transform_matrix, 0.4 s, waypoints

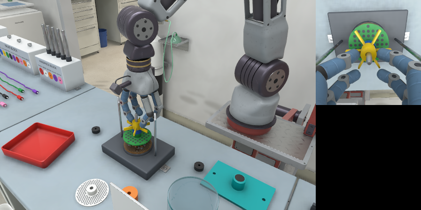R 687 -181 124, -1 -1 -100, 2 -100 0, 25, tips 18 -20 147, 18 21 147, -18 21 147, -18 -21 147. Base. Camera 1080 207 511, -65 -54 -53, -64 77 0
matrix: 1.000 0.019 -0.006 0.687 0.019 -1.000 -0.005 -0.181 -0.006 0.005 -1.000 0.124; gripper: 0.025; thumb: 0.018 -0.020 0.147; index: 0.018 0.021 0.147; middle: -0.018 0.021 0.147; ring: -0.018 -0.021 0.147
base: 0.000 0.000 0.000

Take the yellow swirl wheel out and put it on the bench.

matrix: 1.000 0.019 -0.005 0.687 0.019 -1.000 -0.006 -0.181 -0.005 0.006 -1.000 0.123; gripper: 0.006; thumb: 0.018 -0.012 0.144; index: 0.018 0.009 0.143; middle: -0.018 0.010 0.144; ring: -0.018 -0.010 0.144
